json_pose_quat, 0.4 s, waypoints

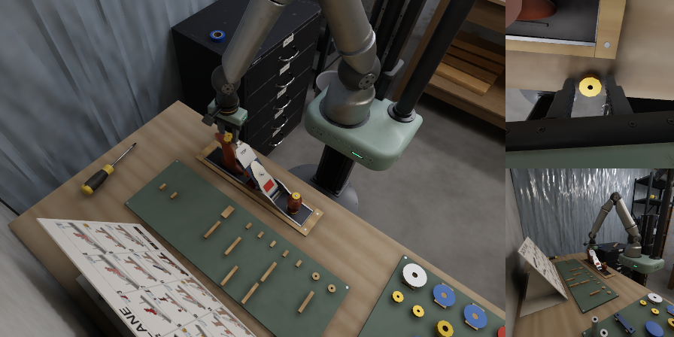R 344 -238 836, 0 0 -100, 17 -99 0, 38. Base. Camera 846 237 1639, -46 -34 -82, -62 78 3
{"arm": {"position": [0.344, -0.238, 0.836], "rotation": [0.000, 0.996, 0.086, 0.002], "gripper": 0.038}, "base": [0.000, 0.000, 0.000]}

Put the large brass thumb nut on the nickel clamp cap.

{"arm": {"position": [0.343, -0.238, 0.835], "rotation": [0.001, 0.996, 0.086, 0.003], "gripper": 0.000}}
